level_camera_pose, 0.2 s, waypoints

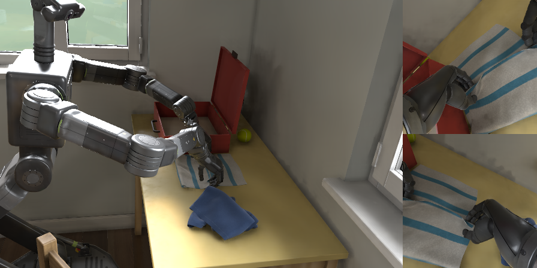R 84 787 1278, -17 96 21, 98 15 10, 24, tips 15 28 124, 21 66 125, 4 66 125, -13 67 122, -28 69 110. L 47 789 1459, -18 98 -4, -97 -18 -18, 23, tips 15 -28 125, 21 -66 125, 4 -66 125, -13 -66 122, -28 -69 109. Base. Camera 818, 3 43 90, 100 -8 0
R521697570483596521598515510024t500500500i500500500m500500500r500500500l500500500 L512697615482598496403482482023t500500500i500500500m500500500r500500500l500500500 B500500500

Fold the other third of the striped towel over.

R522697570485597520598512513030t500497500i500503500m500502500r500503500l500503500 L513698615486599497403485483030t500503500i500497500m500497500r500497500l500497500
